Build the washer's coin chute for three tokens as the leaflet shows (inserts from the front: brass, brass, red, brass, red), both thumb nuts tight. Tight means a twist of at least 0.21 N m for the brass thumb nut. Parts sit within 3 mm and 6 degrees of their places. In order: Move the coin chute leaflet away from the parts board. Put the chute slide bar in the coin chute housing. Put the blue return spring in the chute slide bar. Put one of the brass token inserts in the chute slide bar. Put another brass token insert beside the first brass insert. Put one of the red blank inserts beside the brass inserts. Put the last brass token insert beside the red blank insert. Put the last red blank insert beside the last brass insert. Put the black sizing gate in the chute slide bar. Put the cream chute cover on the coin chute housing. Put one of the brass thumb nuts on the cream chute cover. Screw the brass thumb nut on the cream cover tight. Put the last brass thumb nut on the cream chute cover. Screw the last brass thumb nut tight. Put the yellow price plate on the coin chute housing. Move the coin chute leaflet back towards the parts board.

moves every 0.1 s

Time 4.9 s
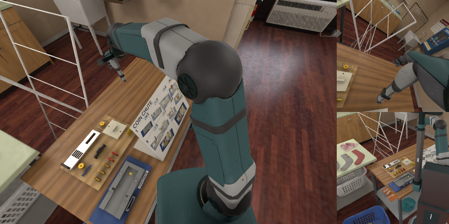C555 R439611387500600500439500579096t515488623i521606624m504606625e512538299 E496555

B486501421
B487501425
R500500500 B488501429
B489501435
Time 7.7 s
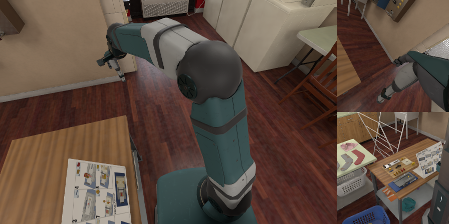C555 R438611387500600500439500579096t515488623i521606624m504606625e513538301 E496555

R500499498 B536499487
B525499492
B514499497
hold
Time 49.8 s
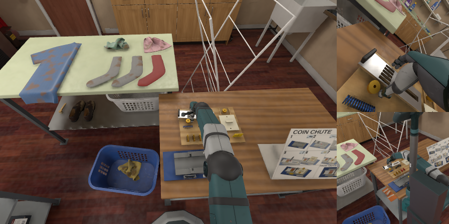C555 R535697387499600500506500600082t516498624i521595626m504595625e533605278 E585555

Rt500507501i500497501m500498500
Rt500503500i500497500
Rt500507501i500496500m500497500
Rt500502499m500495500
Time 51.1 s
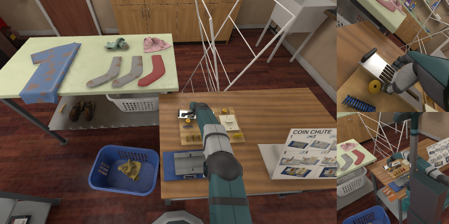C555 R535697387499600500506500600054t515512624i521581625m504582626e534606278 E585555

Rt501517498i500490499m500494499
Rt502527496i499483498m501490498
Rt502529494i499481497m500489497
Rt502530494i499480497m500488498
hold
Rm500488498
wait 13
R500496500
R500492500
R500488500
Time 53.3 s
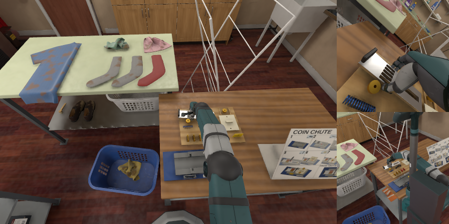C555 R535696386499600500506500600052t515513625i521580625m504580626e533605278 E585555

R500488500
R500492500
hold
hold
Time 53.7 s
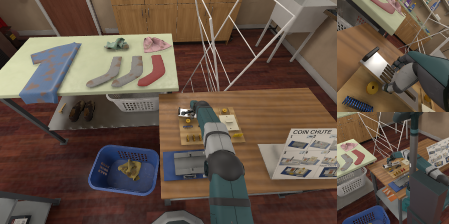C555 R534694386499600500506500600052t515513625i521580625m504580626e533603278 E585555

hold
R501495499
R501492499
R501490500
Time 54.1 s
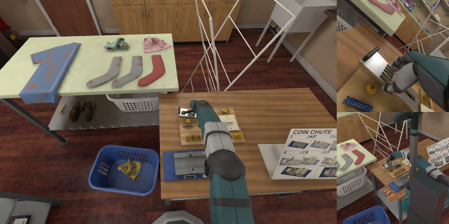C555 R534692386499600500506500600052t515513625i521580625m504580626e533602278 E585555

R501490500
R501492500
hold
hold
hold
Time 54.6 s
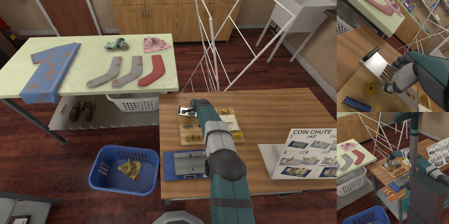C555 R534690387499600500506500600052t515513625i521580625m504580626e533600277 E585555

hold
hold
R501498499
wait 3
R501490499
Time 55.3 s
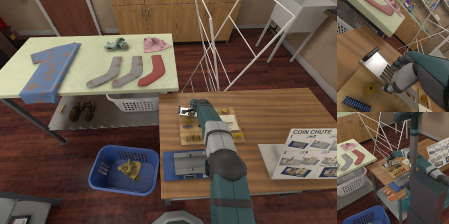C555 R535690386499600500506500600052t515513625i521580625m504580626e533600277 E585555

R501482499
R501473497
R501471494
R501477483
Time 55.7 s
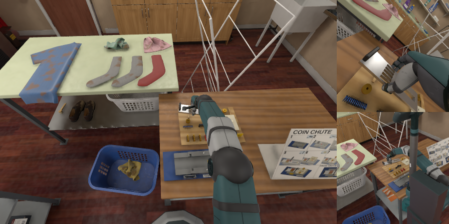C555 R535680385499600500506500600052t515513625i521580625m504580626e533592276 E585555

R501487470t501530494
R502494462500500499500
R502497462500499499500
R502499462
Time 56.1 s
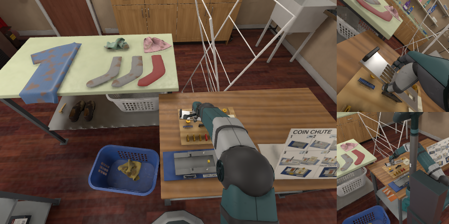C555 R535678370500600501506499600052t514513625i521580625m504580626e533576270 E585555

R501499462499499499500
R501499462
R502499463499499499500
R502499463
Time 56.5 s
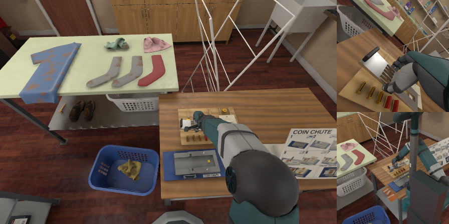C555 R535679354501600501504499600052t514513625i521580625m504580626e534565263 E585555

R502499463
R501499462500499499500
R501499462
R502499462499499499500
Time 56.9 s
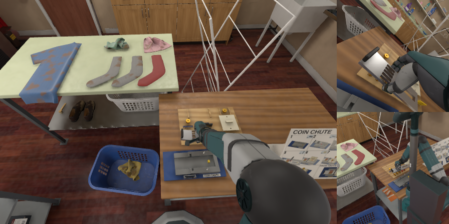C555 R535679339502600501504499600052t514513625i521580625m504580626e534557257 E585555

R502499463499500499500
R502499463
R501499462499500499500
R501499462
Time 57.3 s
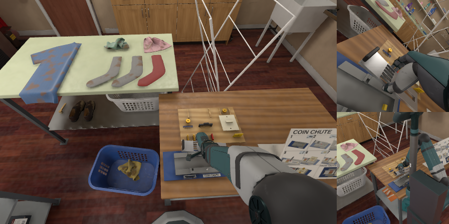C555 R535679323503600501503499600052t514513625i521580625m504580626e534550251 E585555

R502499464
R502499467500499499500
R501499473
R501499484
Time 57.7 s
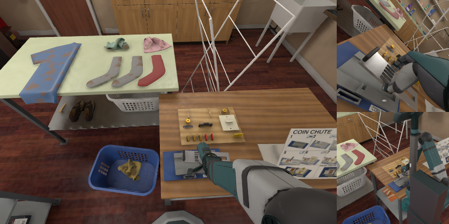C555 R536679311504600501503499600052t514513625i521580625m504580626e534546246 E585555

R501499494499500500500
hold
hold
B499500501
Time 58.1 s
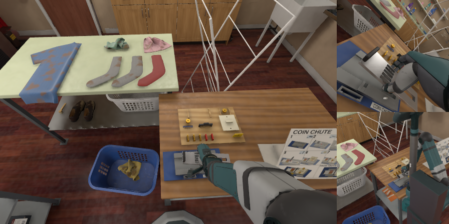C555 R536679310504600500503500600052t514513625i521580625m504580626e534546246 E585555

B492500510
B482500525
R498498500 B475499532
B478500526
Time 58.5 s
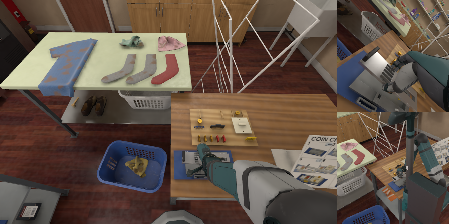C555 R536679310504600500503500600052t514513625i521580625m504580626e537546245 E585555

B489500510
hold
R504499500
hold
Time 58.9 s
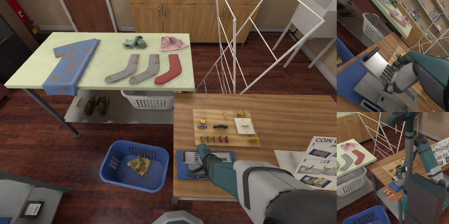C555 R535679310504600500503500600052t514513625i521580625m504580626e533546246 E585555

hold
hold
hold
hold
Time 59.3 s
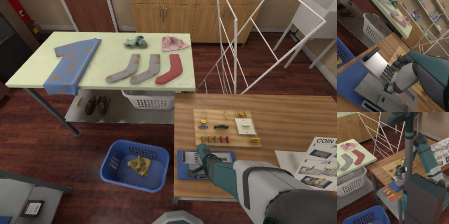C555 R536679310504600500503500600052t514513625i521580625m504580626e534546246 E585555

hold
hold
R501500499
R503506497500500499500
R506513495500499498500
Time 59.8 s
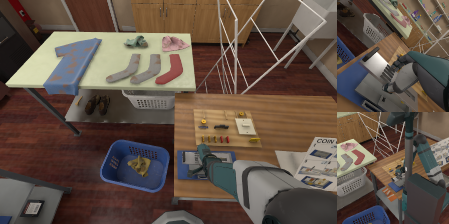C555 R536680310504600500503500600052t514513625i521580625m504580626e534546247 E585555

R506518496
R503519498
R501511500
hold
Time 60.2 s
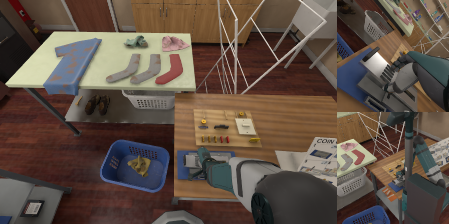C555 R537687309505600500502500600052t514513625i521580625m504580626e535551252 E585555

hold
hold
R501499499
R502501499
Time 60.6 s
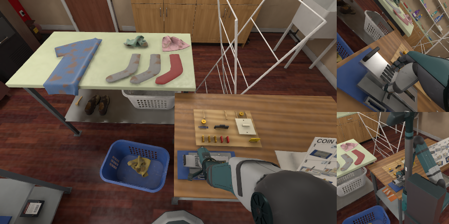C555 R537687309505600500502500600052t514513625i521580625m504580626e535551252 E585555

R502502499501500499500
R502501500
R501501500
R501501500
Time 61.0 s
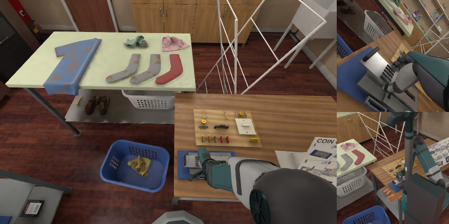C555 R538688309506600501502499600052t514513625i521580625m504580626e535552253 E585555

R501502499t503530493m501488496
R501502499
R500503499
R500504500
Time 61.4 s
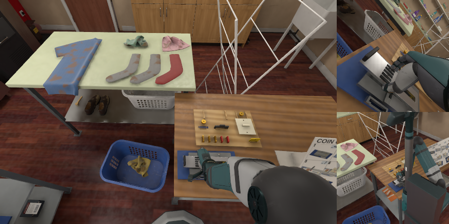C555 R538690309506600501502499600052t515513624i521580625m504580625e535553254 E585555

R499504500500500500500
R500504500
R500503499
hold
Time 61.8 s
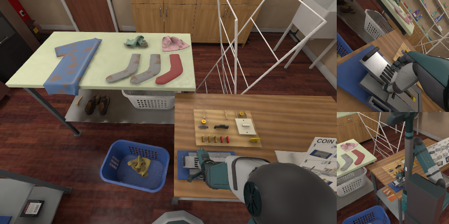C555 R537692309506600501502499600052t515513624i521580625m504580625e535555256 E585555

R500500500
hold
hold
R500499500
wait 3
R500500500500500500500t501526495i500484497m500490498
Rt500511499i500493499m500496499
Rt500499500i500501500m500501500
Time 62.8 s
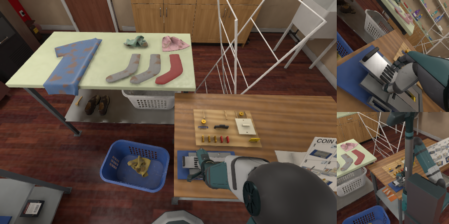C555 R537692309505600501502499600053t515512624i521580625m504581626e535555256 E585555

Rt500497500i500503500m500503500
Rt500496500i500505500m500504500
Rt501491500i500509500m500508500
Rt501494500i500506500m500506500
